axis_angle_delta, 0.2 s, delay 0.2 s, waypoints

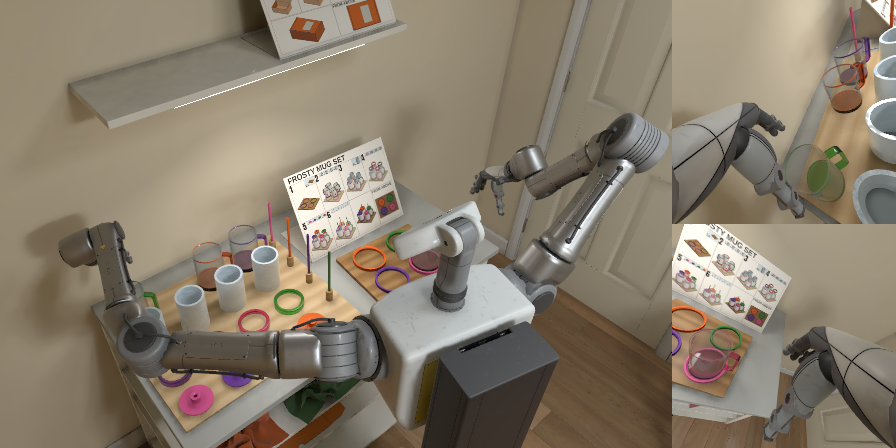R 489 -463 270, 0 0 -100, 100 0 0, 104, tips 9 -10 133, 25 112 135, 7 113 135, -11 113 131. L 695 606 207, 1 0 -100, -91 42 -1, 104, tips 9 11 133, 25 -112 135, 7 -113 135, -11 -43 71. Base. Camera -547 536 1320, 69 -33 -64, -42 -91 1

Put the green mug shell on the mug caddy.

right position: 0.0 0.0 0.0
left position: 0.0 -0.3 -6.8; thumb: 0.0 0.0 0.0; index: 0.0 0.0 0.0; middle: 0.0 0.0 0.0; ring: 0.0 0.1 0.0
base: 0.0 -0.1 0.0
